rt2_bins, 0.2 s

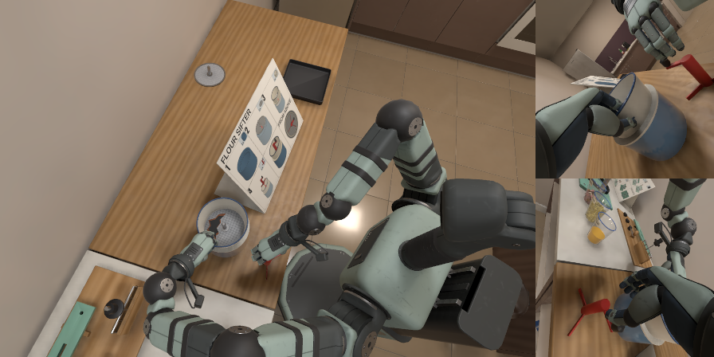R 320 176 133, 2 2 -100, 46 89 3, 42, tips 13 12 104, 18 67 106, 4 67 106, -10 67 102. L 466 251 127, 4 -35 -93, -9 93 -36, 0, tips 13 -34 104, 18 -43 105, 1 -43 104, -11 -44 103. Base. Camera 275 318 957, 21 -36 -91, -79 -61 5

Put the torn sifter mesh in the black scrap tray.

0 128 128 128 128 128 128 120 128 128 128 128 128 128 128 128 128 128 128 128 128 128 131 128 128 128 255 128 128 128 128 128 128 128 128 128 128 128 128 128 128 128
